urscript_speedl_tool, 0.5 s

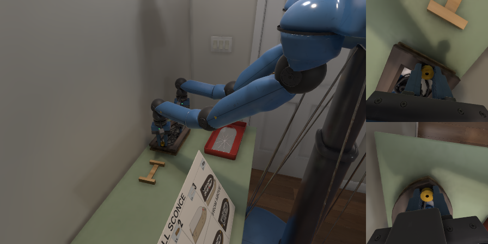R -30 708 1212, 0 100 0, 100 0 -4, 26. L -137 706 938, 0 100 0, -100 0 4, 24. Base. Camera 766, -2 53 85, 100 4 0

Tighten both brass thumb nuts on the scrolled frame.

speedl(in_tool([0.000, 0.000, 0.000, 0.00, 0.01, 1.94]), a=5) # right
rq_move(157) # right
speedl(in_tool([0.000, 0.000, 0.000, 0.00, 0.00, 1.94]), a=5) # left
rq_move(148) # left
set_base([0.000, 0.000, 0.000])
